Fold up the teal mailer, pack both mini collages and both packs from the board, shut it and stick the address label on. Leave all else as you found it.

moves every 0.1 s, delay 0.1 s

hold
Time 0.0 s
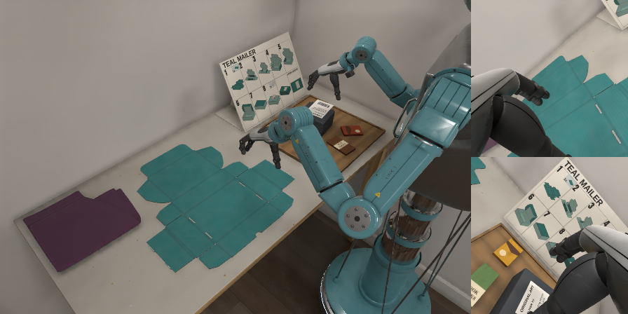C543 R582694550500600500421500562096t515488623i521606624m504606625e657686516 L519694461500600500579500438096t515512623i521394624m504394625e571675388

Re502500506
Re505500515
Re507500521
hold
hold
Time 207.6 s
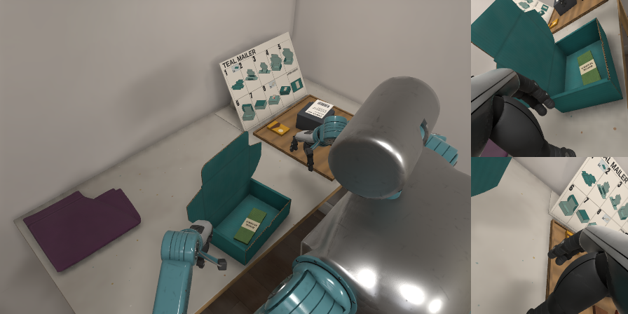C543 R560719493499600502468498595092t515493625i521601626m504600625e642683461 L478712391501600508486509401060t515491624i521416625m504416625e468691296

R544497546501537499500e503495501
R544498546501537499500
R544498546501536499500
R544498545500536499500
R544497545500536499500
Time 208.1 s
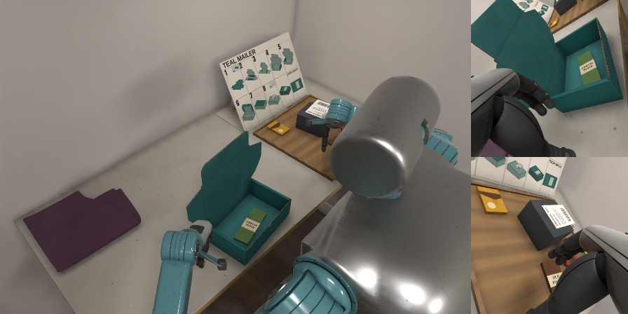C543 R584718516501600502532497595092t515493625i521601626m504600625e641681462 L478712391501600508486509401060t515491624i521416625m504416625e468691296

R543497546500536500500
R543498546501536500500
R534499535501528499500
R516500517500514499500
R503500504500504499500
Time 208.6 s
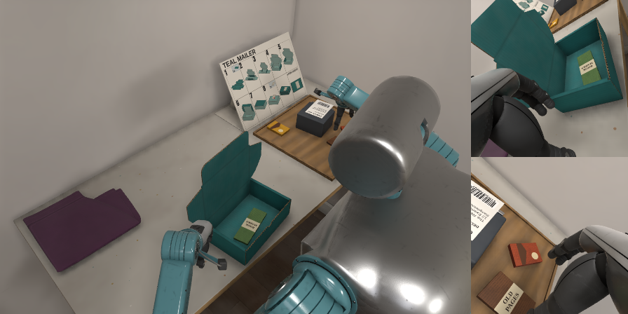C543 R603716536501600501577498564092t515493625i521601626m504600625e633681466 L478712391501600508486508401060t515491624i521416625m504416625e468691296

hold
hold
R499525499t500502500i500499500m500497501e502506496
R498548498500499500500t500504500i500497500m500495501
R499556497500498500500i500497500m500495500
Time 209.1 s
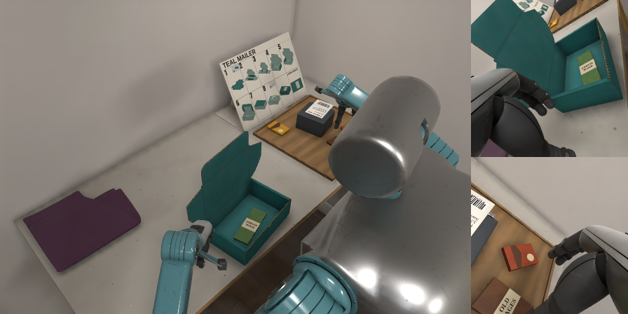C543 R604723537502600501579497562089t515495625i521599626m504599626e631684465 L478712391501600508486509401060t515491624i521416625m504416625e468691296

R499550499t500503499i500497499m500496499
R500542499t500503500i500497500m500496500
R500532499t500504500i500497500m500495500
R500517500t500505500i500496500m500495500
R500506500m500495500
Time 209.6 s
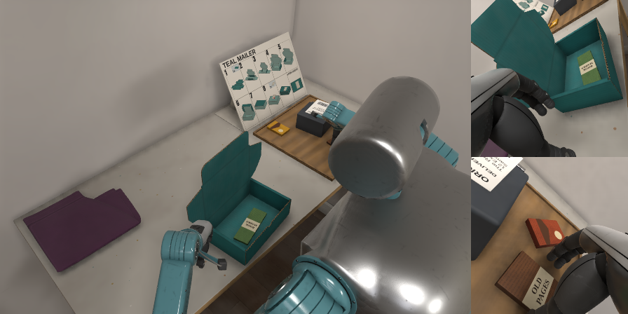C543 R604745536502600501578497563077t515501625i521594626m504591625e628690462 L478712391501600508486509401060t515491624i521416625m504416625e468691296

Rt500505500i500497500m500495500
Rt500505500i500496500m500495500
Rt500506500m500495500
Rt500506500i500496500m500495500
Rt500506500i500496500m500495500
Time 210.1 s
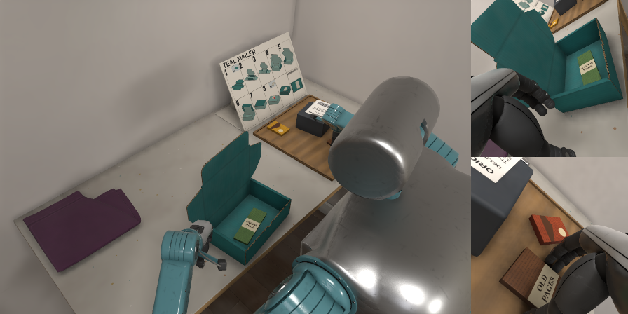C543 R604745536502600501578498563067t515504624i521588626m504583625e628690462 L478712391501600508486509401060t515491624i521416625m504416625e468691296

Rt500506500m500495500
Rt500506500i500496500m500495500
Rt500506501i500496500m500495500
Rt501502501i500496500m500499500
Ri501496500
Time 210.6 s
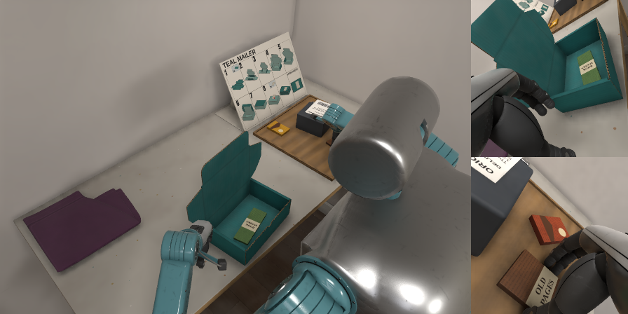C543 R604745536502600501578498563058t515507624i521583626m504577626e628690462 L478712391501600508486509401060t515491624i521416625m504416625e468691296

Rt501500500i501495500
Ri500495500
Ri500494500
Rt500506500i500496499m500498499
Rt501520499i500489498m500493499
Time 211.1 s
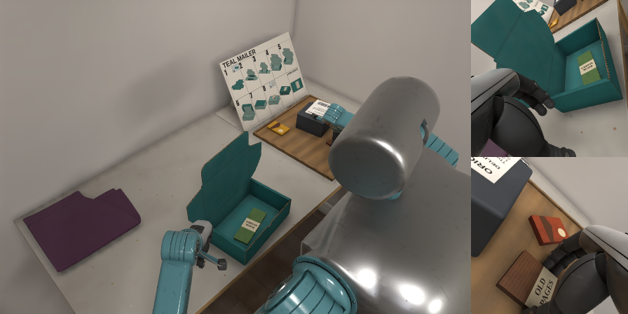C543 R604745537502600502578498563056t515506624i521576626m504577625e628690462 L478712391501600508486509401060t515491624i521416625m504416625e468691296

Rt502534495i499481495m500489497
Rt503538493i499479495m500489497
R500500500t503539492i499477494m500488497
R500496500
R500489500m500487497
R500479500
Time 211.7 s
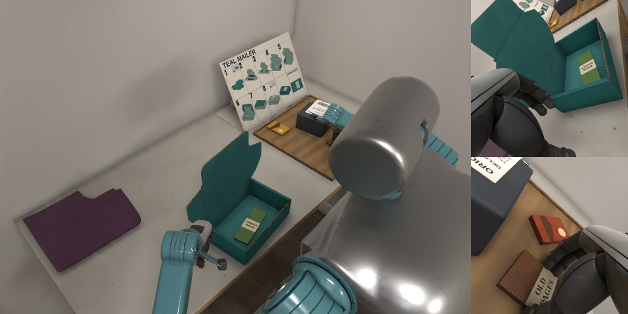C543 R604744536502600501578498563052t515509625i521575625m504576625e629690462 L478712391501600508486508401060t515491624i521416625m504416625e468691296

R500469500
R500460501
R500464501
R500481500e504491505
hold
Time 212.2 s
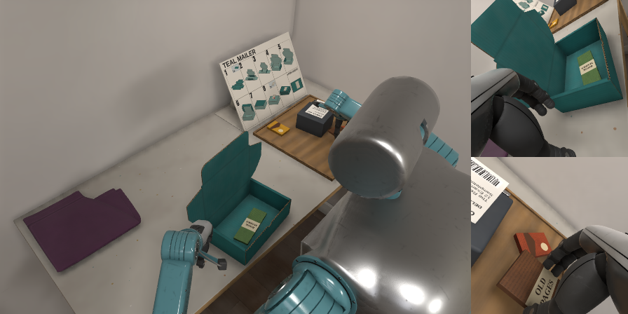C543 R604728536502600502578497563052t515509625i521575625m504575625e632685465 L478712391501600508486509401060t515491624i521416625m504416625e468691296

R500500500
hold
R498497498500499500500
R491485491500493500500
R481473481500485500500
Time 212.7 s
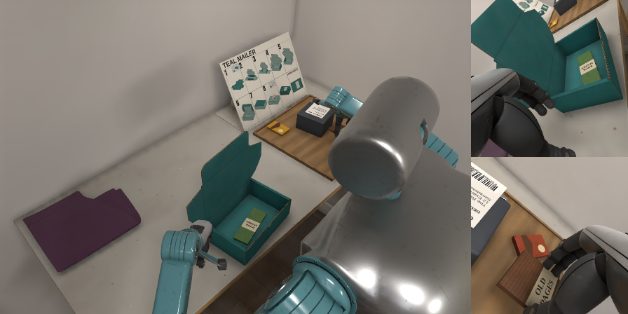C543 R602725535502600502575497566052t515509625i521575625m504575625e633684465 L478712391501600508486508401060t515491624i521416625m504416625e468691296

R470478468500475500500
R461492459500468500500
R457501454499465500500
R456502454499464500500e513497494
R455502453499463500500e509496496
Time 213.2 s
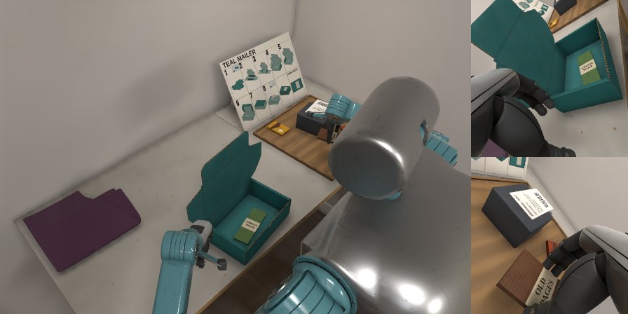C543 R583720515501600503530496595052t515509625i521575625m504575625e642682461 L478712391501600508486508401060t515491624i521416625m504416625e468691296

R455502453499463500500e504498498
R455502454499464500500e500501499
R455502454499464500500
R455501454499464501500
R455502453499463501500
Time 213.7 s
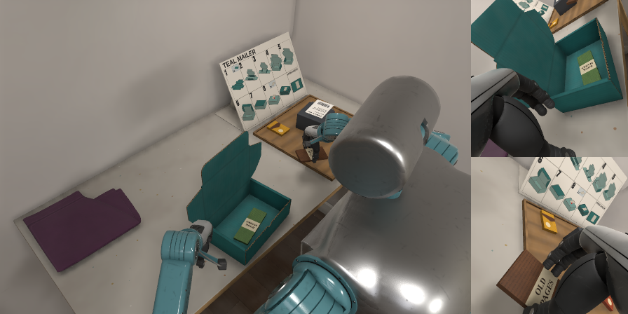C543 R560721492500600503467497594052t515509625i521575625m504575625e641683460 L478712391501600508486508401060t515491624i521416625m504416625e468691296

R455501453499463501500
R455501454499464500500
R455501454499465500500
R454501454499468501500
R455501453499477501500
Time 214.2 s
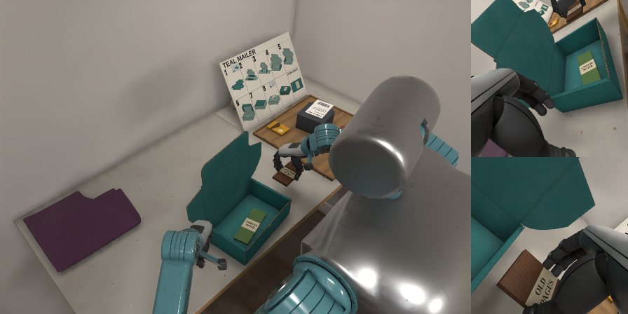C543 R539721470499600502421498561052t515509625i521575625m504575625e632689461 L478712391501600508486508401060t515491624i521416625m504416625e468691296

R456501453499487501500
R456500453
R457502453500498500500
R461511456e452518481
R467524463
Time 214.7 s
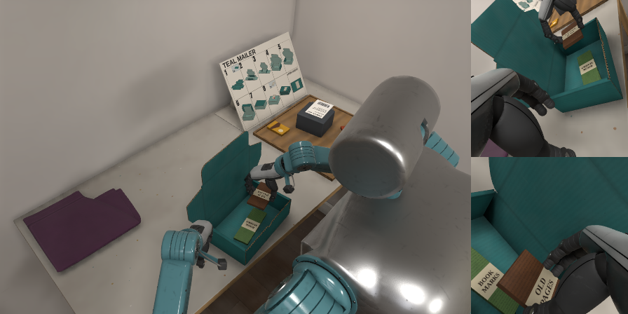C543 R514723444499600502412498547052t515509625i521575625m504575625e601702454 L478712391501600508486508401060t515491624i521416625m504416625e468691296

R480542478
R493552491
R501543499
R502525501
R501512501
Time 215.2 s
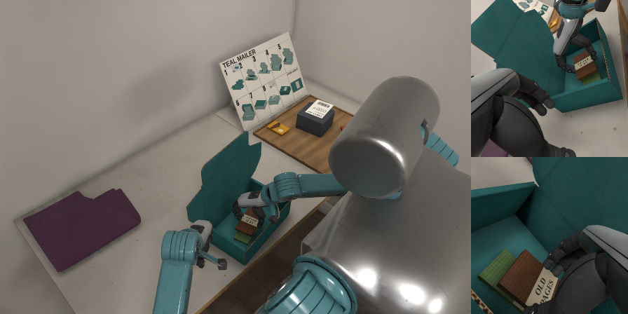C543 R509743438499600501412498547052t515509625i521575625m504575625e601708447 L478712391501600508486508401060t515491624i521416625m504416625e468691296

R500506501
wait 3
Rt501520498i499488498m500493498
Rt500501500i500500501m500499500
Rt500499500i500501500m500501500
R501501500t500499500i500501500m500502500
Rt500499500i500502499m500502500
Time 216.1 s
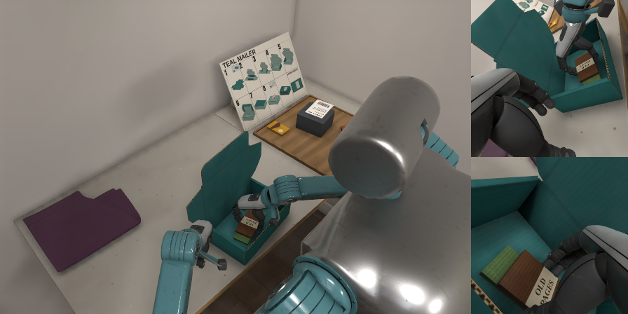C543 R509744438498600501412498547055t515506624i521577626m504576626e601708447 L478712391501600508486509401060t515491624i521416625m504416625e468691296

Rt500498500i500502500m500503500
Rt500494500i500511500m500510500
Rt500491500i500515500m500515500
Rt500488500i500517500m500517500
Rt501493500i500512500m500512500
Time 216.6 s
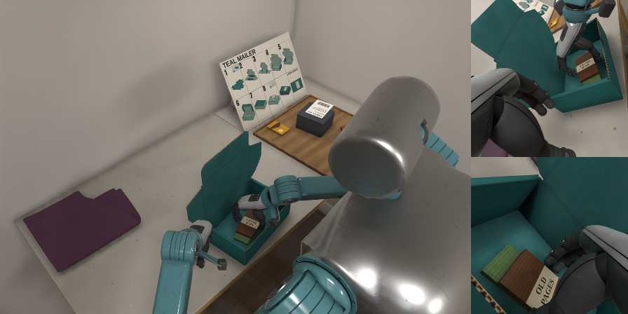C543 R509744438498600501412498547077t515498625i521590626m504590626e601708446 L478712391501600508486509401060t515491624i521416625m504416625e468691296

Rt501498500
hold
Rt500501500
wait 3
R500499500
hold
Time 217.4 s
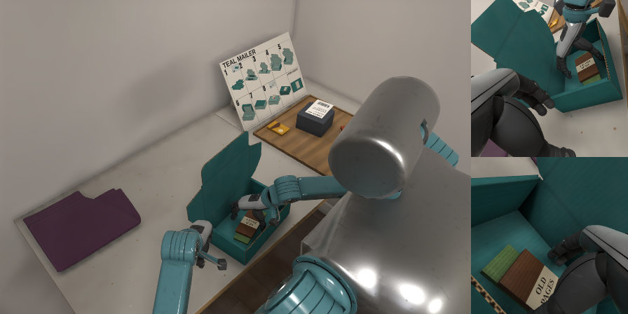C543 R509744438498600501412498547090t515494625i521600626m504599626e601708446 L478712391501600508486509401060t515491624i521416625m504416625e468691296

R499485500
R499459500e489491511
R506445507e491486518
R518449520
R530466533
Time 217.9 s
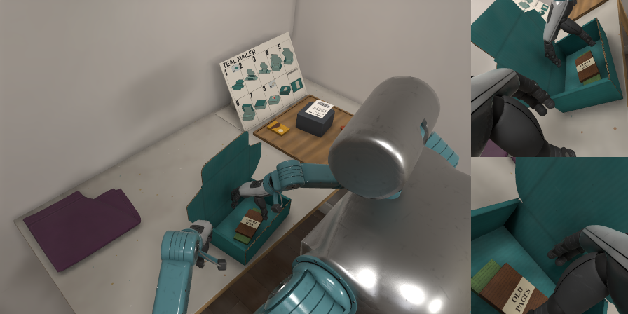C543 R512725442498600501412497547090t515494625i521600626m504599626e600703453 L478712391501600508486509401060t515491624i521416625m504416625e468691296

R539484543
R544496549500501500500
R545499551500502500500
R545499550500505500500
R545499550500510500500
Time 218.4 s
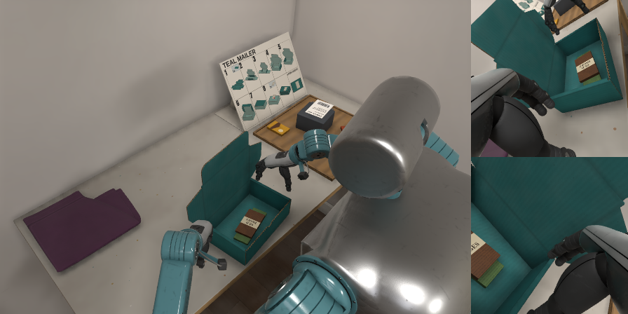C543 R534721466498600501413497550090t515494625i521600626m504599626e627691462 L478712391501600509486509401060t515491624i521416625m504416625e468691296

R546498550500513500500e548462505
R546498550500515499500e543458504
R545497551500516499500
R545497551500516500500
R545498550500515500500
